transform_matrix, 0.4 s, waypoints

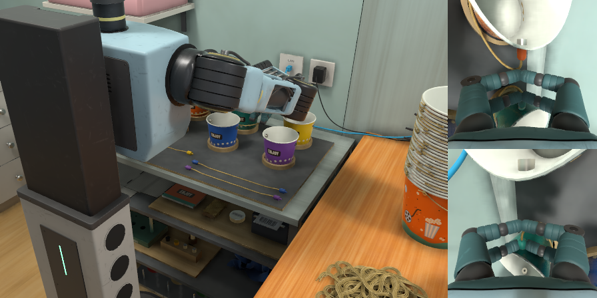R 661 -68 70, 49 14 -86, -87 1 -50, 0, tips 19 -5 107, 19 5 106, -19 11 108, -19 -11 109. L 654 101 78, 52 12 -84, 85 -1 52, 0, tips 19 3 109, 19 -7 110, -19 -6 108, -19 5 108. Base. Camera -578 -630 707, 75 44 -50, 51 -86 1
right matrix: 0.058 -0.868 0.493 0.661 -0.990 0.012 0.137 -0.068 -0.125 -0.496 -0.859 0.070; gripper: 0.000; thumb: 0.019 -0.005 0.107; index: 0.019 0.005 0.106; middle: -0.019 0.011 0.108; ring: -0.019 -0.011 0.109
left matrix: -0.050 0.851 0.522 0.654 0.993 -0.012 0.116 0.101 0.105 0.524 -0.845 0.078; gripper: 0.000; thumb: 0.019 0.003 0.109; index: 0.019 -0.007 0.110; middle: -0.019 -0.006 0.108; ring: -0.019 0.005 0.108
base: 0.000 0.000 0.000

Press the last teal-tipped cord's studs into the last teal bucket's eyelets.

right matrix: 0.059 -0.868 0.493 0.660 -0.991 0.010 0.136 -0.063 -0.123 -0.497 -0.859 0.070; thumb: 0.019 0.000 0.102; index: 0.019 -0.005 0.099; middle: -0.019 -0.002 0.098; ring: -0.019 0.003 0.098
left matrix: -0.051 0.852 0.522 0.653 0.993 -0.013 0.118 0.093 0.107 0.524 -0.845 0.078; thumb: 0.019 -0.006 0.102; index: 0.019 0.009 0.097; middle: -0.019 0.006 0.098; ring: -0.019 -0.006 0.098
